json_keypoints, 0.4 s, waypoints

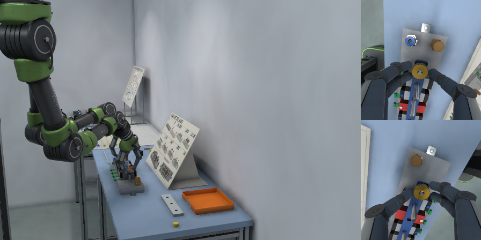R 430 187 890, -1 -1 -100, -91 -42 1, 29, tips 0 -23 144, 12 23 146, -12 24 146. L 430 407 891, -1 -1 -100, 100 9 -1, 29, tips 0 23 144, 12 -24 146, -12 -23 146. Base. Camera 168 -1431 1453, 29 94 -21, 96 -29 0
{"right": {"points": [431.1, 189.1, 1009.9, 452.9, 197.8, 889.7, 408.1, 177.1, 890.2], "thumb": [0.0, -22.8, 144.2], "index": [11.5, 23.0, 145.7], "middle": [-11.5, 24.4, 146.0]}, "left": {"points": [431.0, 408.9, 1010.8, 454.5, 409.5, 890.6, 405.6, 405.2, 891.1], "thumb": [0.0, 22.8, 144.3], "index": [11.5, -24.0, 145.8], "middle": [-11.5, -22.7, 145.7]}, "base": [0.0, 0.0, 0.000]}

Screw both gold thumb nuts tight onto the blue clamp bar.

{"right": {"points": [431.0, 189.3, 1010.7, 451.3, 205.4, 890.7, 411.3, 171.8, 890.8], "thumb": [0.0, -25.2, 145.4], "index": [11.5, 23.6, 145.8], "middle": [-11.5, 24.5, 145.8]}, "left": {"points": [430.5, 408.8, 1010.9, 456.0, 417.6, 891.0, 406.3, 399.8, 890.8], "thumb": [0.0, 25.5, 145.2], "index": [11.5, -24.5, 146.8], "middle": [-11.5, -23.8, 146.2]}, "base": [-0.1, 0.0, 0.000]}
